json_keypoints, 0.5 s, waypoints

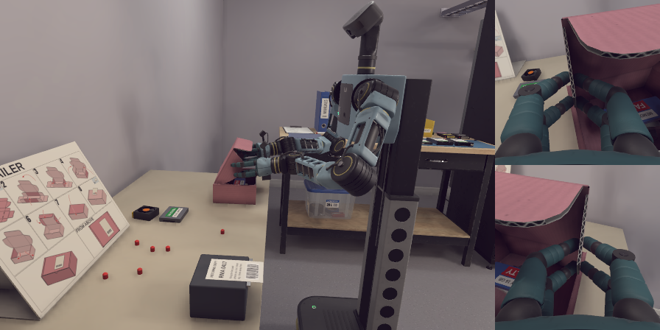R 515 -119 134, 96 22 -18, 25 -96 12, 0, tips 18 -3 128, 19 13 132, -19 9 128, -19 -4 129. L 506 99 132, 97 -17 -19, -19 -97 -12, 0, tips 19 0 127, 19 -15 133, -19 -11 128, -19 3 129. Base. Camera 403 1288 464, 5 -97 -25, -100 -6 3
{"right": {"points": [399.7, -145.9, 155.8, 512.2, -109.4, 133.0, 517.1, -128.6, 135.4], "thumb": [18.5, -3.0, 127.7], "index": [18.6, 12.6, 132.0], "middle": [-18.6, 9.4, 128.4], "ring": [-18.6, -4.5, 129.4]}, "left": {"points": [389.6, 119.6, 154.9, 503.7, 89.7, 131.0, 507.6, 109.2, 133.3], "thumb": [18.6, 0.3, 127.1], "index": [18.6, -15.3, 132.6], "middle": [-18.6, -11.4, 128.5], "ring": [-18.6, 2.6, 128.8]}, "base": [0.0, 0.0, 0.000]}

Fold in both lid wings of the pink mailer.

{"right": {"points": [388.7, -148.6, 129.2, 499.5, -100.5, 114.9, 509.6, -138.1, 121.7], "thumb": [18.5, -15.2, 129.2], "index": [18.6, 22.9, 131.1], "middle": [-18.6, 21.0, 129.6], "ring": [-18.6, -19.8, 130.0]}, "left": {"points": [378.1, 122.5, 129.9, 494.0, 92.1, 117.5, 497.7, 111.5, 120.9], "thumb": [18.7, -1.0, 126.9], "index": [18.6, 15.5, 116.1], "middle": [-18.6, -3.0, 124.8], "ring": [-18.6, -14.0, 118.8]}}
